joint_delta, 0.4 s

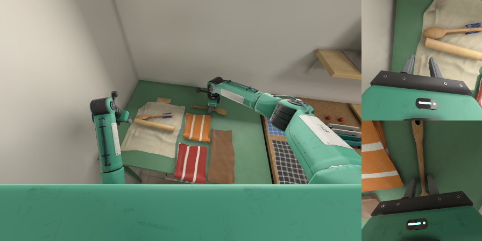R joints 64 22 -85 56 71 -71 -45, 716 -190 793, 3 -1 -100, 99 -14 3, 31. L joints 11 0 10 111 5 -104 -19, 558 299 881, 33 -6 -94, -18 -98 0, 40. Torso joints 725. Base. Head 0 55. Camera 128 0 1505, 57 0 -82, 0 -100 0

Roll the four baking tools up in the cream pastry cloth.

R500502500506497502505489 B500500500
